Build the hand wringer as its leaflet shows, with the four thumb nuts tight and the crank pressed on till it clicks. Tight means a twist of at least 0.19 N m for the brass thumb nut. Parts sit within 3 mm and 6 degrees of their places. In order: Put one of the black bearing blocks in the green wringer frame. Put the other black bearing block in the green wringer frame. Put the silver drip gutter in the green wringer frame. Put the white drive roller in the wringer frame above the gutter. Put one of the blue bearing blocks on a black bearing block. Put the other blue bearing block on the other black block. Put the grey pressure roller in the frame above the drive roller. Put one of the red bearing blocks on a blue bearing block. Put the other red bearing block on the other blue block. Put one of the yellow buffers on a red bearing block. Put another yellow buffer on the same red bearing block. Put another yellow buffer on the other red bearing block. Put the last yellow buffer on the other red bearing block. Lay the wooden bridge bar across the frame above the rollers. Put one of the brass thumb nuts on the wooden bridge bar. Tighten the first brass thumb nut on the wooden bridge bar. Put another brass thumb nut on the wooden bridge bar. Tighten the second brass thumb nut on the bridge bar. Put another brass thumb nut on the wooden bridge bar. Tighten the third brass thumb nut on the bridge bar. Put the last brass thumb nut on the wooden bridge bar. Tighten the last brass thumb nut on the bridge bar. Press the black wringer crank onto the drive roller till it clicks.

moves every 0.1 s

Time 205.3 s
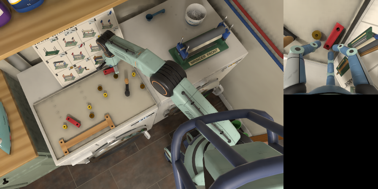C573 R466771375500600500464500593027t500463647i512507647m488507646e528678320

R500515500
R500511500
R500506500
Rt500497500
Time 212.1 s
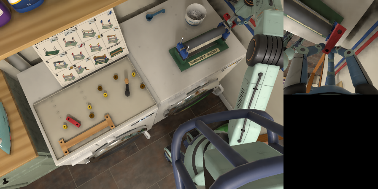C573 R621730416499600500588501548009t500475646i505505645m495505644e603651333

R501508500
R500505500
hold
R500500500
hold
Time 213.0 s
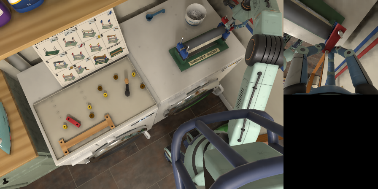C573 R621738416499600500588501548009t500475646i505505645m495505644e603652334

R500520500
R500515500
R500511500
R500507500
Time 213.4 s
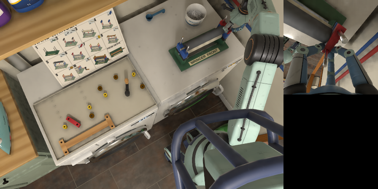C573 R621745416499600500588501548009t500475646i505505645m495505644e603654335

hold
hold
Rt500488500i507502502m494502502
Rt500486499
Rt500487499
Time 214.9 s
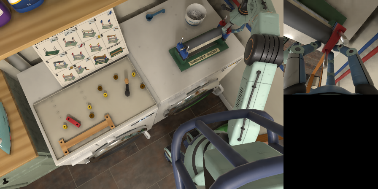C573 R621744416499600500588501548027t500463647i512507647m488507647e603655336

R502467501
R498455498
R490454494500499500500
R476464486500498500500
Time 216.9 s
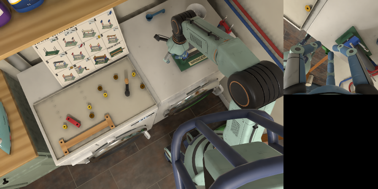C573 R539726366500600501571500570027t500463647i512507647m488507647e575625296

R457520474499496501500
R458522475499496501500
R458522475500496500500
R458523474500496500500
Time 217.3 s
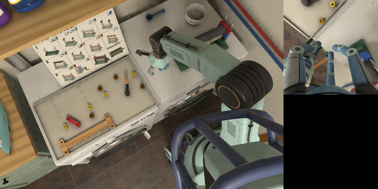C573 R521735355501600500567499574027t500463647i512507647m488507647e568627296

R458523474500495501500
R458522475500495501500
R458522475500496501500
R458523475499496501500
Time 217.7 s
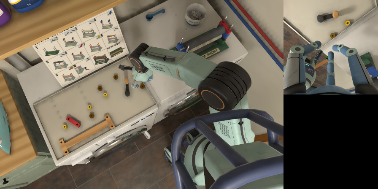C573 R502745343500600500562499578027t500463647i512507647m488507647e557631297

R458523475499496501500
R458522475500496501500
R458522475500495500500
R459522475500495500500
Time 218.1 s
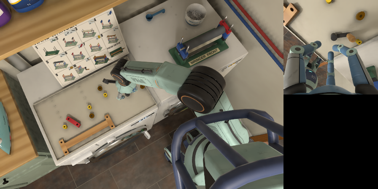C573 R484755332501600500556499583027t500463647i512507647m488507647e545638297

R461521476500496501500
R467517480500497501500
R476513485500498501500
R487507492
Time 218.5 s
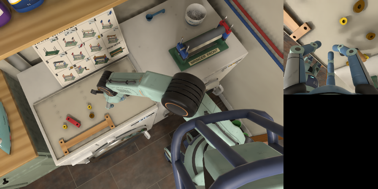C573 R471762324501600500553499585027t500463647i512507647m488507647e534645296

hold
hold
hold
hold
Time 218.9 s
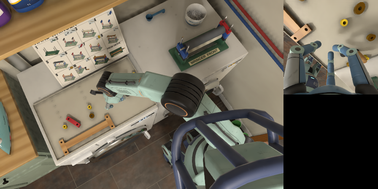C573 R471762324500600500553500585027t500463647i512507647m488507647e534646295

B500503500
B500507500
B500513500
B500518500
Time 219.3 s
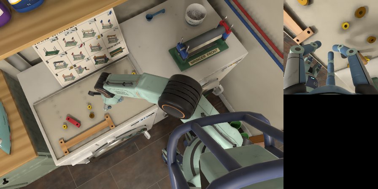C573 R468762323500600500553500585027t500463647i512507647m488507647e531646294

B501523500
B501526500
B501530500
B500533500
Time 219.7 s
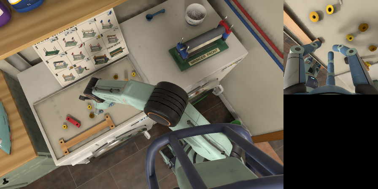C573 R458762317500600500553500585027t500463647i512507647m488507647e522646289

B500535500
B501536500
B501536500
B501536500
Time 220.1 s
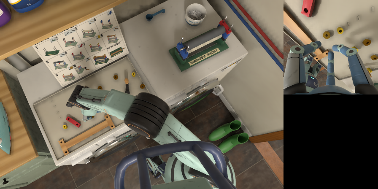C573 R444762309500600500553500585027t500463647i512507647m488507647e508646281

B500535500
B500533501
B501530501
B501527500
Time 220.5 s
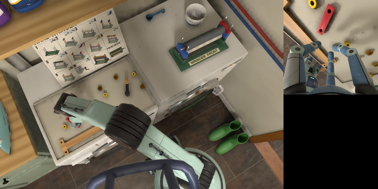C573 R433762302500600500553500585027t500463647i512507647m488507647e495646273

B500523500
B500519500
B500514500
B500509500
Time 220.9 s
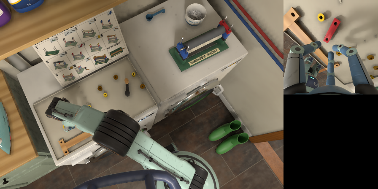C573 R425762298500600500553500585027t500463647i512507647m488507647e488646269

hold
hold
hold
hold
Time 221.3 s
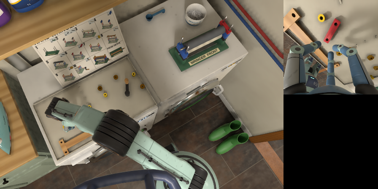C573 R425762298500600500553500585027t500463647i512507647m488507647e487646269

hold
R497504499
R495508498
R496506498
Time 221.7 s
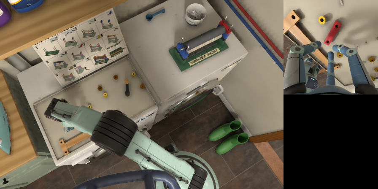C573 R423764297500600500553500585027t500463647i512507647m488507647e486647269

hold
R500500500
hold
hold
R500510500
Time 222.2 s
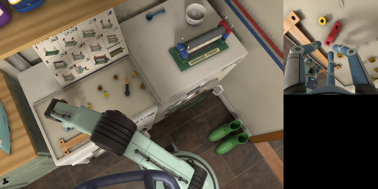C573 R423764297500600500553500585027t500463647i512507647m488507647e485647269

R500519501
R500521501
R499518501500499500500
R500515500
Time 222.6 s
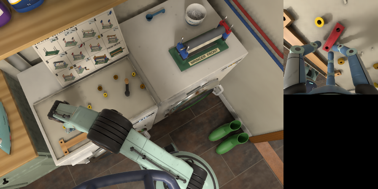C573 R423773297500600500552500585027t500463647i512507647m488507647e482652271

R500511500
R500506500
hold
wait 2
Rt500512500i499499500m501499500
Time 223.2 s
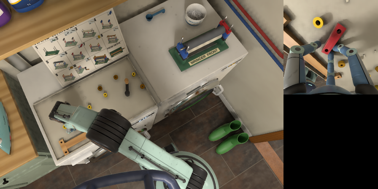C573 R423776297500600500552500585027t500463647i512507647m488507647e481653271

hold
Rt500512500
Rt500510500
Rt500509496i487492492m513492492
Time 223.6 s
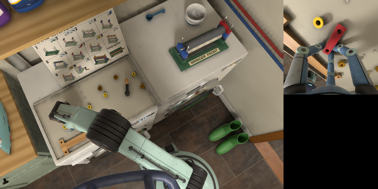C573 R423775297500600500552500585018t500475648i511507647m489508647e481653271

Rt500518491i476485482m524485482
Rt500524486i470481474m530480474
Rt500526486i476483479m524483479
R503493503500498500500t500526486i474483477m526483477
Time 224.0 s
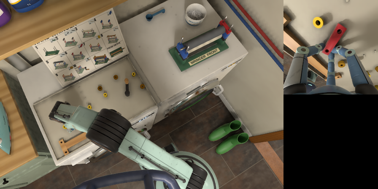C573 R423776297500600500552500585010t500475646i505505644m495505644e481653271

R510481508500495500500
R521474516500489500500i474482477
R532475526500481500500m526482477
R540480531500476500500
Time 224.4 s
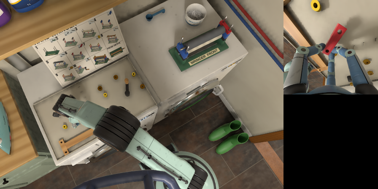C573 R432766304500600500537500593010t500476646i505506644m495506644e489646273

R542483532500475500500
R542484533500474499500
R542484533500474499500
R542484533500474499500
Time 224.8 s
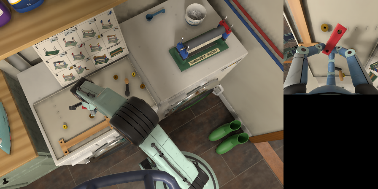C573 R450759318500600500499500600010t500476646i505506644m495506644e501639276

R542484533500474499500
R542484533500474500500
R541484533500474500500
R542484533501474499500
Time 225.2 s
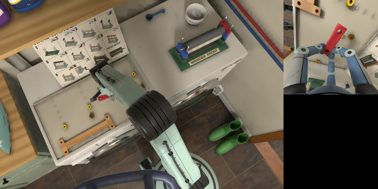C573 R468752333499600499461500592010t500476646i505506644m495506644e512636279

R541485533501474499500
R541485533500474499500
R542484533500474499500t500512494i476491480m524491480
R542484532501474500500t500493506i506508504m494508504
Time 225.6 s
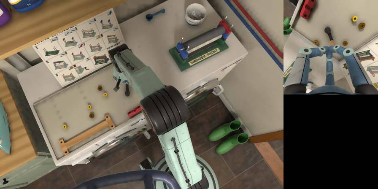C573 R486745347500600500429500570000t500488641i505498642m495498642e520634283

R542484533501474500500t500495505i502506502m498506502
R541484533500475499500t500502499i490499494m510499494
R541485533500474499500t500500502i504504502m496504502
R542485533501474499500t500501502
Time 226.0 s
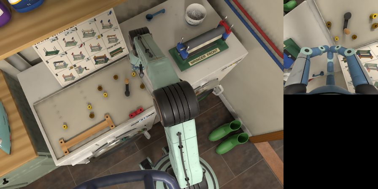C573 R505738361500600500408500538001t500487644i506502644m494502644e527635287

R543485533501474499500
R542484533500474499500t500501499i498500499m502499499
R542484533500474499500t500509495i487493493m513493493
R541485533501474500500t500503499i497498498m503498498
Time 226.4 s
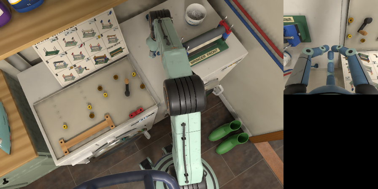C573 R523731376500600500400500500002t500488645i507504644m493504644e534640295

R541485532501474500500t500506498i494496496m506497496
R539486530500476499500i494497497
R535488528500478499500t500506497i491496495m509496495
R528493523501483500500t500497502i505504503m495504503
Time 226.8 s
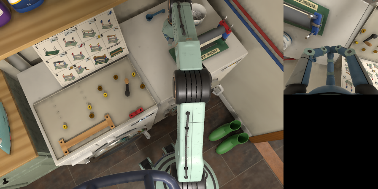C573 R540725389500600499407500464000t500491644i506503644m494503643e541648304

R521498516501489500500t500496503
R513500510500493499500
R505501504
R501500501501500500500
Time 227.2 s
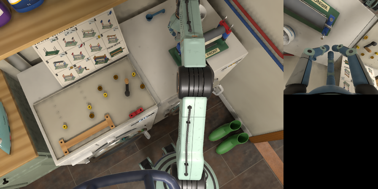C573 R547724394501600500412500453009t500487647i511506646m489506646e543652308

R500500500
hold
hold
Rt500490498i499500500m501499500
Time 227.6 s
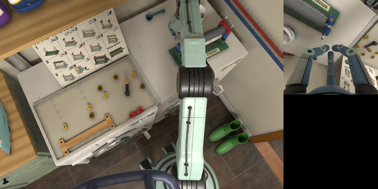C573 R547724394500600500411501454009t500487647i511506646m489506646e543652307

hold
Rt500488499
Rt500483501
Rt500484501
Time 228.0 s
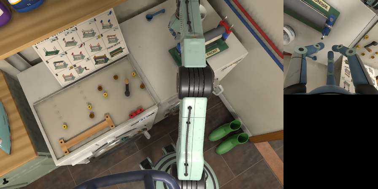C573 R547724394500600500411501454020t500468646i510506646m490506646e543652307

hold
hold
hold
hold
R492505488498507502500
